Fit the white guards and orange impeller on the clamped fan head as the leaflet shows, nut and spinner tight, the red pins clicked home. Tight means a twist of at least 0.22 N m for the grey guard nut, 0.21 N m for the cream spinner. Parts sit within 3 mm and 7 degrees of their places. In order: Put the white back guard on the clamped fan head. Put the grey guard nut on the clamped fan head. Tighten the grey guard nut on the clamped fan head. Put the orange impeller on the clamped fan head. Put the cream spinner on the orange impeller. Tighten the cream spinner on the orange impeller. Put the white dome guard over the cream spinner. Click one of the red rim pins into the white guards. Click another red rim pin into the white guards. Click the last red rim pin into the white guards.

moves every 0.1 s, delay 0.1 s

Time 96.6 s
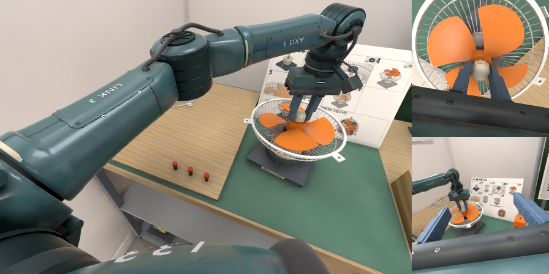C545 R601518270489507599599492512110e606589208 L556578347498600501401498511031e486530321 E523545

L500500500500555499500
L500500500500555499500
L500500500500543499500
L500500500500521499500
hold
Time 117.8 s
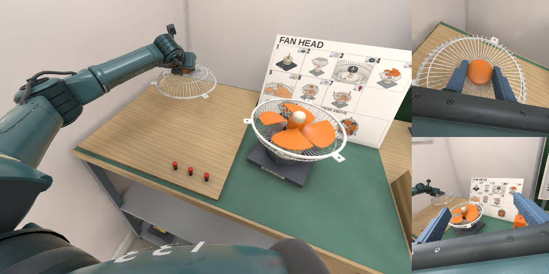C545 R601518270489507599599492512110e606590208 L479578425514560579598502481042e419551328 E523545

L537480466500502500500
L538480466499503500500e510492504
L539480465
L538481465500502500500
L538483464500503500500
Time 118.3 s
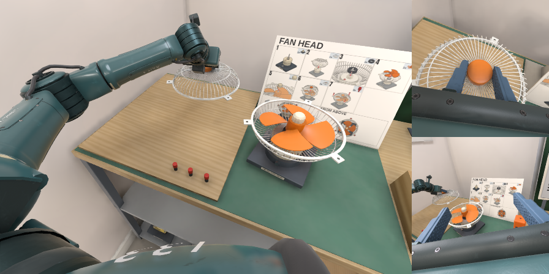C545 R601519270489507599599492512110e605590208 L499568406517560578597502478042e423549330 E523545

L536483465
L537483465499502499500
L537484465499503499500
L538484464500503500500
L537485464500502500500
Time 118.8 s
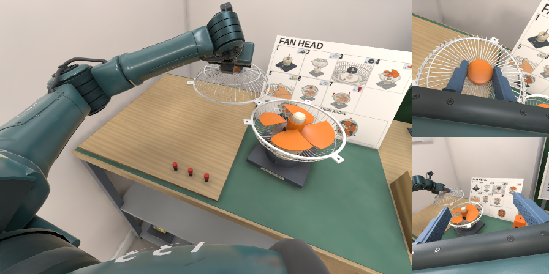C545 R601519270489507599599492512110e605590208 L518559387521561577596501473042e435546332 E523545

L538486464500502500500
L537486465500502500500
L538487463499503500500e536486498
Re500500500 L538487463499503500500e533477497
L537488463500503500500e532471495
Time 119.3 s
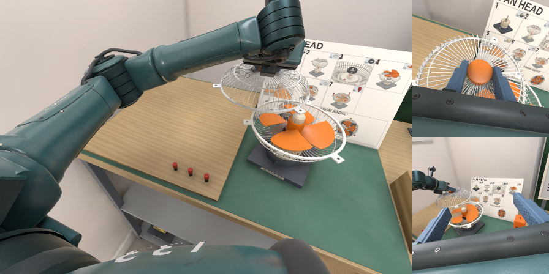C545 R601520270489507599599492512110e604591208 L538552367524561576595501470042e454542332 E523545

L536491464500502500500e531476493
L533499468500502499500e531485491
L526511474e524493492
L514518485500501500500e511497496
L505519494e501502500
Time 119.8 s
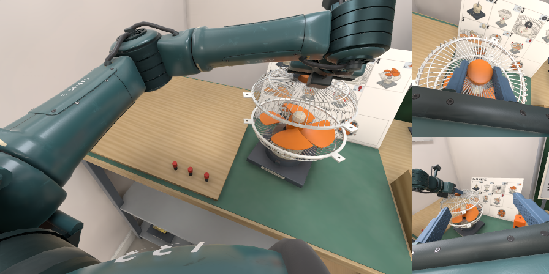C545 R601519270489507599599492512110e605590208 L556550350526561575594501466042e470531329 E523545

L500514499e498504501
hold
L500500500
hold
hold
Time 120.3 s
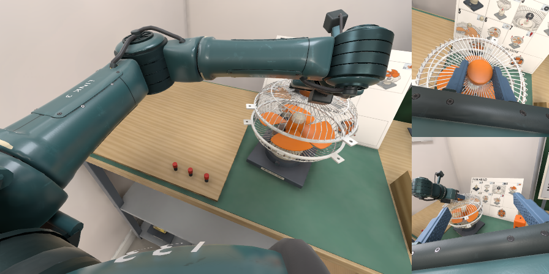C545 R601519270489507599599492512110e605590208 L557556348527561575594501466042e470532329 E523545

hold
L501508499
L501516499501500501500
L501521499
L501518499501500501500
L500511499
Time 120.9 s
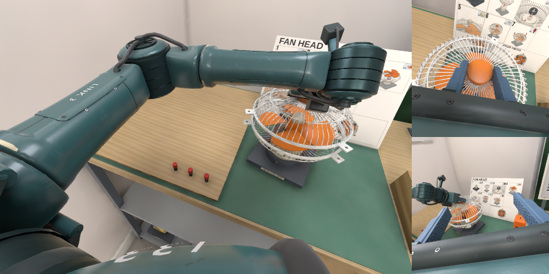C545 R601519270489507599599492512110e605590208 L557561348526560575594502466042e471535329 E523545

L500504500
hold
hold
L499503499
L498507499501499499500
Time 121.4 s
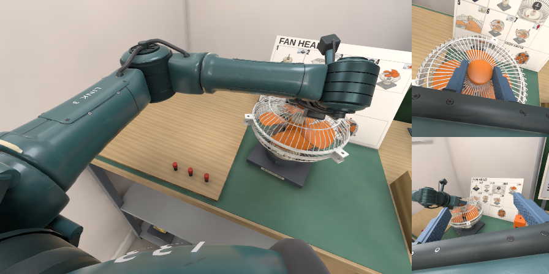C545 R601519270489507599599492512110e605590208 L557565348526560576594503466042e471536329 E523545

L499509499
L499508499
L500505499
hold
hold
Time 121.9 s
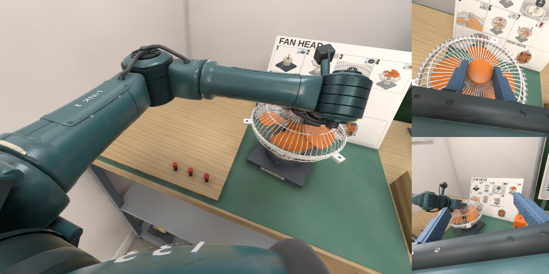C545 R601519270489507599599492512110e605590208 L557568348526559577594502467042e471538329 E523545

L500501500500500500518
hold
hold
hold
hold
hold
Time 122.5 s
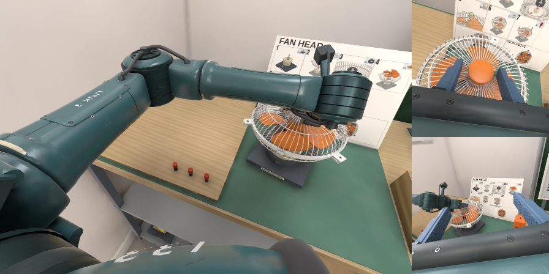C545 R601519270489507599599492512110e605590208 L557568348526559577594502467060e471538329 E523545

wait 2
L500490501
L500480500
L500475500
L500478500
L500486500
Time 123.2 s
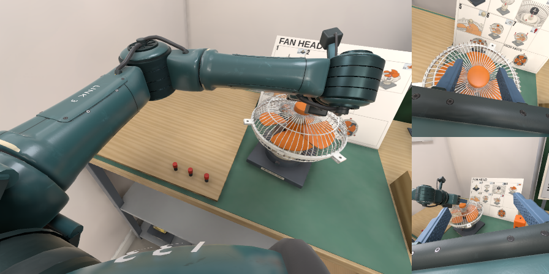C545 R601519270489507599599492512110e605590208 L557560348526559577594502467060e471535329 E523545

hold
hold
hold
B500498500
B500491499
L501500500 B499482498
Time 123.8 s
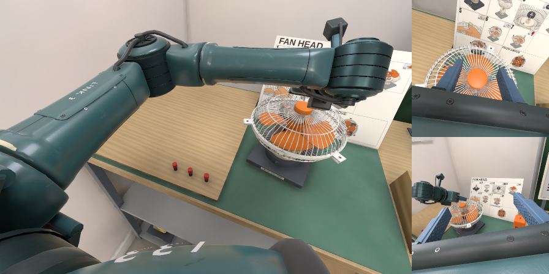C545 R601519270489507599599492512110e605590208 L557558348526559577594502467060e471533329 E523545

B499476497
B499474497
B499476498
B499482498
B500491499
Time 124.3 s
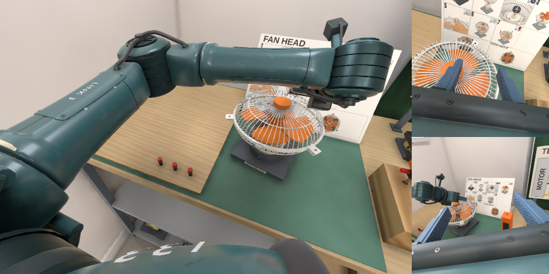C545 R601519270489507599599492512110e604590208 L557558348526559577594502467060e470533329 E523545

hold
hold
hold
hold
hold
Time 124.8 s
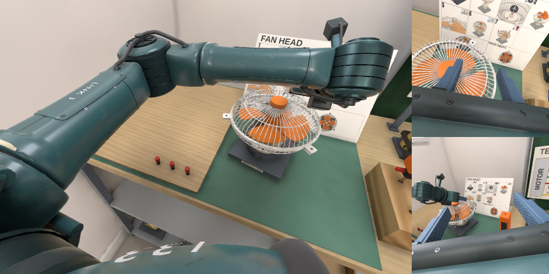C545 R601519270489507599599492512110e605590208 L557558348526559577594502467060e471533328 E523545

hold
L489500502499499498476
L477501504498497496500
L462502507497495494500
L452503508496494493500
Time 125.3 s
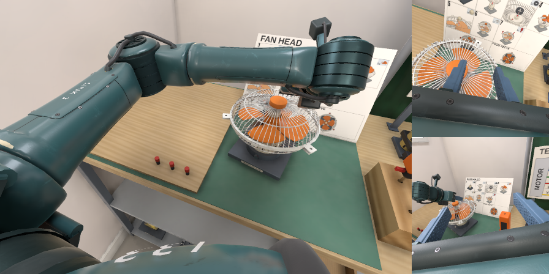C545 R601519270488507599599492512110e605590208 L550558349526559576595498469043e467534330 E523545

L446506507494493493500
L445509505493492494500
L445513503492491495500
L445516501491491497500
L445519499491491498500e452508493
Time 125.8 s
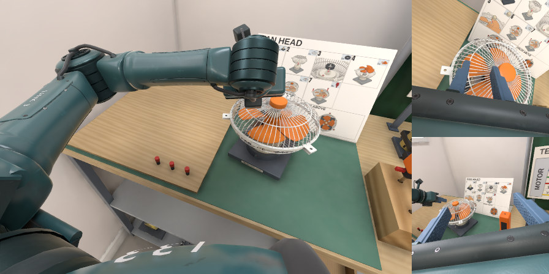C545 R601519270488507599599492512110e605590208 L522563352523566572597483484036e441540333 E523545

L446521497491490499500e454507490
L447523495490490500500e456507487
L448525494490490501500
L449528492490489502500
L450529490490488504500
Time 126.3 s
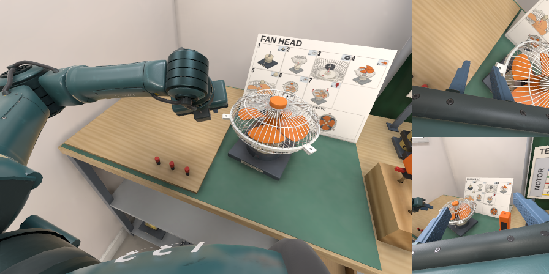C545 R601519270488507599599492512110e604591208 L493575350512577563598481505036e415545327 E523545

L450531488490488505500
L451532487490489505500
L453532487491489506500
L457531487492489507500
L465525489493491506500
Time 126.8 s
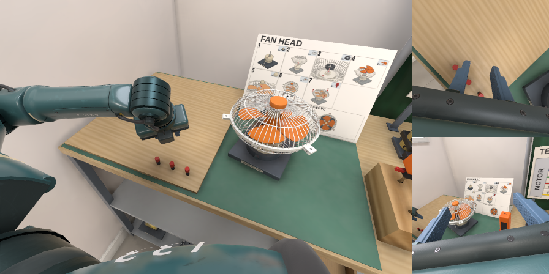C545 R601519270488507599599492512110e605591208 L467592343492587549596493528036e397548317 E523545

L475518491495493504500
L487510495497496502500
hold
hold
hold
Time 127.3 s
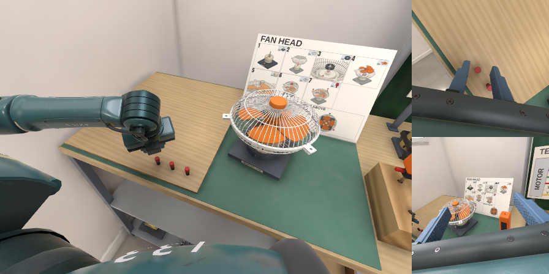C545 R601519270489507599599492512110e605591208 L458599340484589542593500536036e392548312 E523545

hold
L500508500
L500516500
L499522499
L499524500
L500520500e502503501
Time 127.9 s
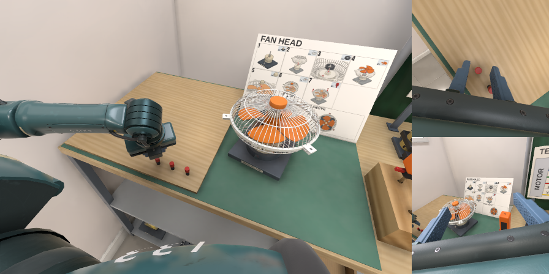C545 R601519270489507599599492512110e605591208 L458604340484589542593500536036e392550311 E523545

L500513500
L500505500
L500502500500500501500
hold
L500500500500500500464
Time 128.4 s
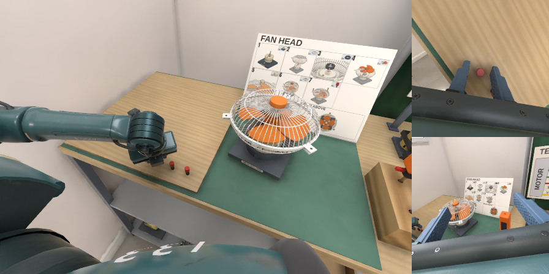C545 R601519270489507599599492512110e605590208 L458610340484589542593500536036e392551312 E523545

hold
hold
hold
hold
hold
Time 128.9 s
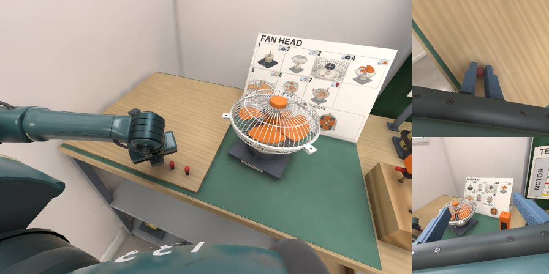C545 R601519270489507599599492512110e605590208 L458610340484589542593500536013e392551312 E523545

hold
hold
L500490500
L501478500500501500500
L508465503501503499500
L517458506502506498500
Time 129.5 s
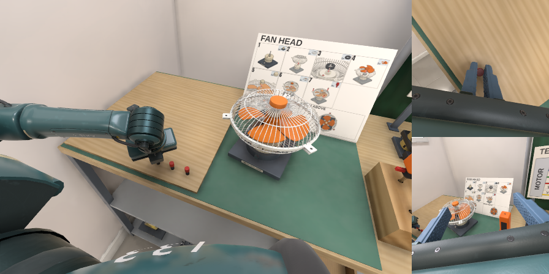C545 R601519270489507599599492512110e605590208 L458606340484589542594500535012e392550312 E523545

L529459511503510497500
L538463514503513497500
L542466516503515497500
L544467516504515497500
L544469516504515497500e527490518
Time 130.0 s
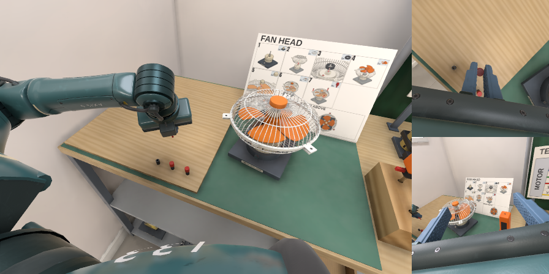C545 R601519270489507599599492512110e605590208 L474585346496588548598495517012e401546320 E523545

L544471516504515497500
L546472517504516498500
L546475517503516499500
L546477517503516499500
L547478518503516500500
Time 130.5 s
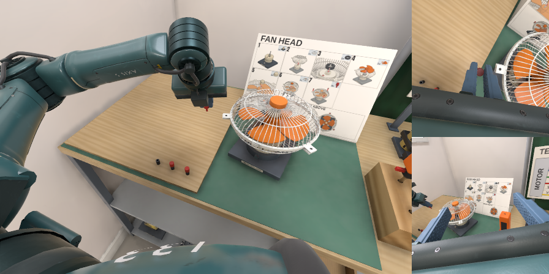C545 R601519270489507599599492512110e605590208 L498570355514584552599491488012e417541329 E523545

L548480518502516501500
L549483518502516501500
L549485519501516501500
L550488519500516502500
L550492519500516503500
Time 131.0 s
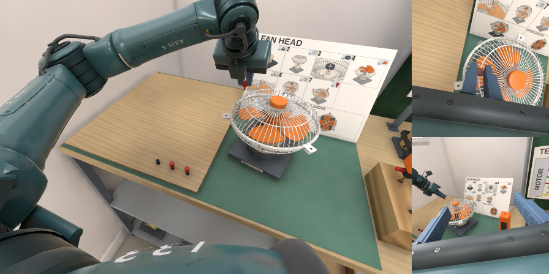C545 R601519270489507599599492512110e605590208 L524560364527584548591494459012e438537333 E523545

L550495519500517503500
L548498518499517504500
L546502518498516504500
L540511516497514504500
L533520513498511503500
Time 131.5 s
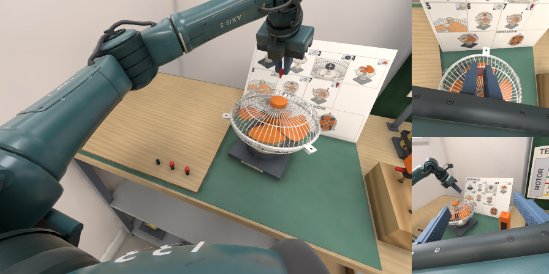C545 R601519270489507599599492512110e605590208 L551557374533587536575499434012e464531331 E523545

L519525508499506502500
L506524504
L500516502
L499507500500500500500
hold
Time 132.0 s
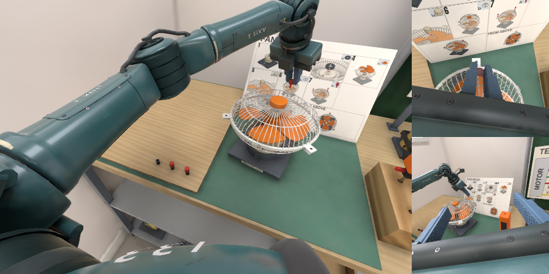C545 R601519270489507599599492512110e605590208 L560567378534589531567500426012e476534326 E523545

hold
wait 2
L500500501
hold
hold
L500500500
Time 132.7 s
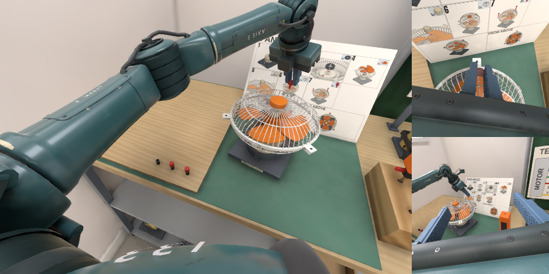C545 R601519270489507599599492512110e605590208 L560568378533589530567500426012e476534327 E523545

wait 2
L503506506
L507513511
L507517510
L504517507
L501514504
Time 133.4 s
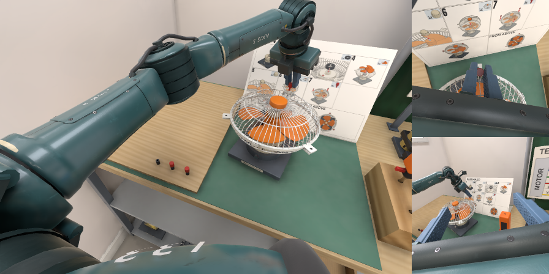C545 R601519270489507599599492512110e605590208 L562572381533589530567500426012e480535324 E523545

L500510501
L500507500
L500506500
L500506500
hold
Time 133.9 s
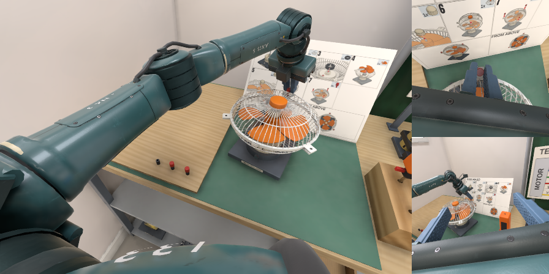C545 R601519270489507599599492512110e605590208 L562577382534589531567500426012e481537324 E523545

hold
L499499500
L499493499
L498482497
L496476492
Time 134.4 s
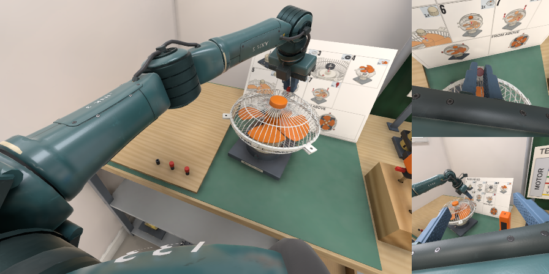C545 R601519270489507599599492512110e605590207 L562575381533589530567500426012e481537324 E523545

L494481491
L494488491
L497495494
hold
hold
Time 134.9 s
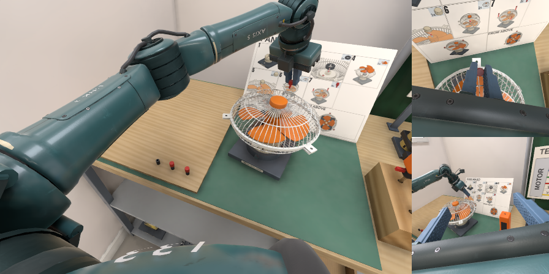C545 R601519270489507599599492512110e605590208 L560568378533589531567500426012e476534327 E523545

hold
L503506506
L506513512
L507518511
L504517507
L501513503
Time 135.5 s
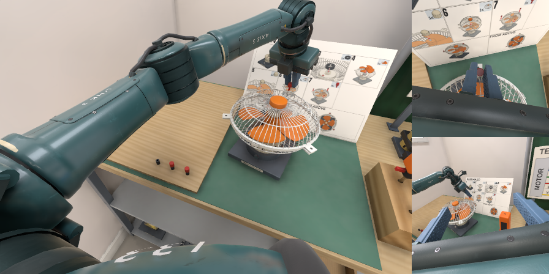C545 R601519270489507599599492512110e605590208 L562572381533589530567500426012e480535324 E523545

L500510501
L500508500
L500507500
hold
hold
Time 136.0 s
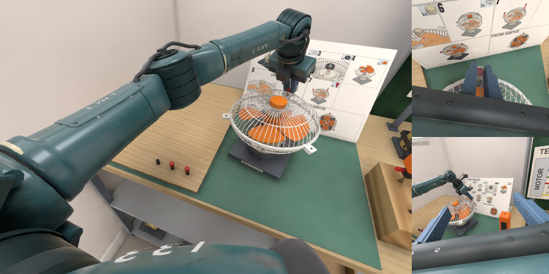C545 R601519270489507599599492512110e605590208 L562577382534589530567500426012e481537324 E523545

hold
L499502502
L499502503
hold
L498502502
L498502501
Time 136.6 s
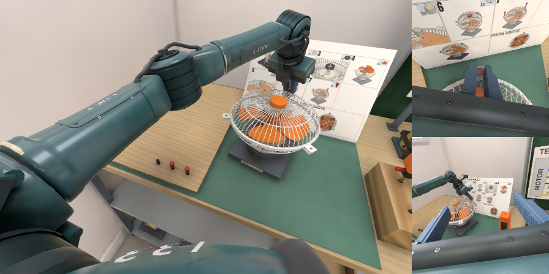C545 R601519270489507599599492512110e605590208 L562578382534589530567499426012e481537324 E523545

hold
L499502500
hold
L500502500
L500502501
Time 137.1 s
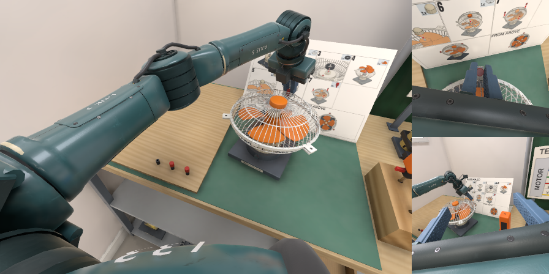C545 R601519270489507599599492512110e605590208 L562578382534589531567500426012e480538324 E523545

hold
L500502502
hold
L499502501
L499505501
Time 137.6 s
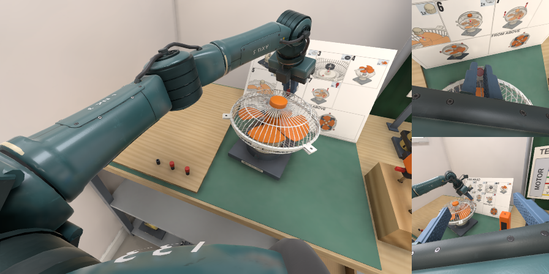C545 R601519270489507599599492512110e605590208 L562578382534589530567500426012e482537324 E523545

L499509501
L499511501
L499513502
hold
hold
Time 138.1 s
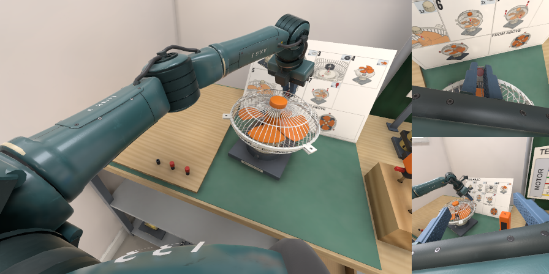C544 R601519270489507599599492512110e605590208 L562580382534589531567500426012e481539325 E523545

L499503501
L499499501
hold
hold
hold
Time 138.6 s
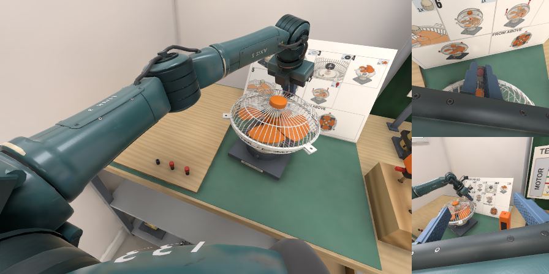C545 R601519270489507599599492512110e605590208 L562580382534589530567500426012e481539324 E523545

L499500501
L499501501500500500514
L499502501
hold
hold
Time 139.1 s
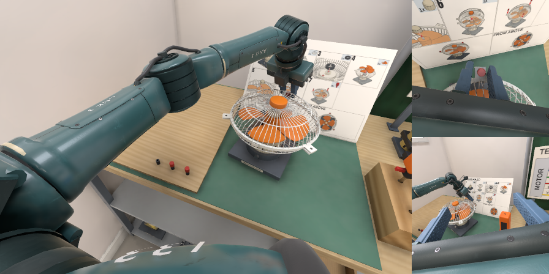C545 R601519270489507599599492512110e605590208 L562580382534589530567500426026e481539324 E523545

hold
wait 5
L501499500
hold
hold
hold
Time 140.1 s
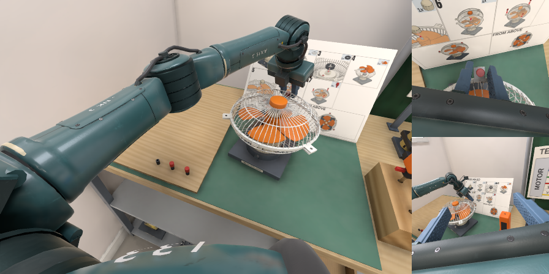C545 R601519270489507599599492512110e605590208 L562580382534589530567500426026e481539324 E523545

L499489500
L497477500
L484469500501501500500
L468470499500502500500
L454477499500502500500
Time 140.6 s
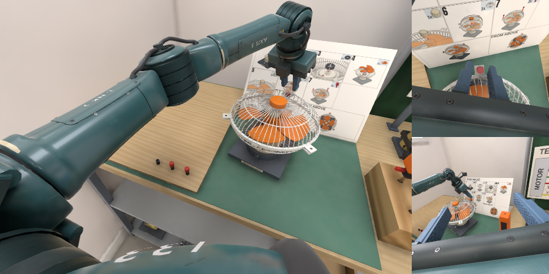C545 R601519270489507599599492512110e605590208 L560572382534589530567500425026e477535326 E523545

L447485496500503500510
L445494492500503500500
L444498489499503500500
L445502484499503501500
L447506480499503501500
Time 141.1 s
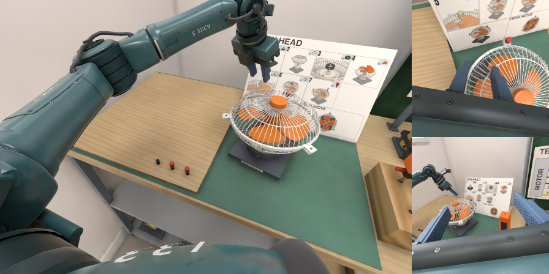C545 R601519270488507599599492512110e605590208 L533565379535589529563500422036e447537333 E523545

L450511475500504501500
L454516471500504500500
L457520468499503500500
L460523466499503500500
L464526463499503501500
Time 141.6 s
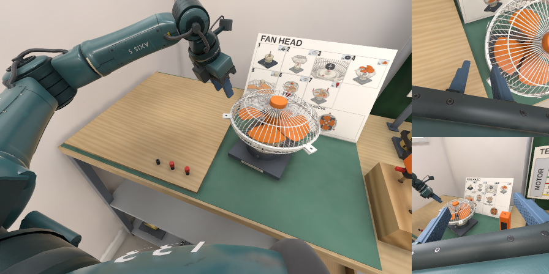C545 R601519270488507599599492512110e605590208 L507571365537589527558500419036e417542328 E523545

L468528461500503501500
L472530460500503500500
L475532460500503500500
L478533459
L480532460499502500500
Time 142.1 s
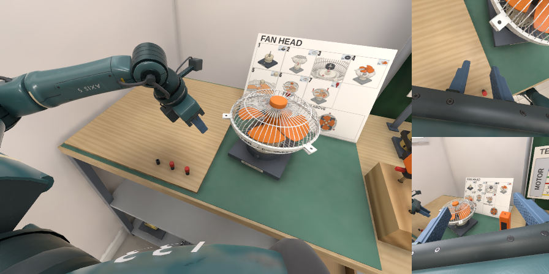C545 R601519270488507599599492512110e605590208 L490586345538589525554501416036e396547316 E523545

L485526468499502500500
L490519477
L495510488500501500500
hold
hold
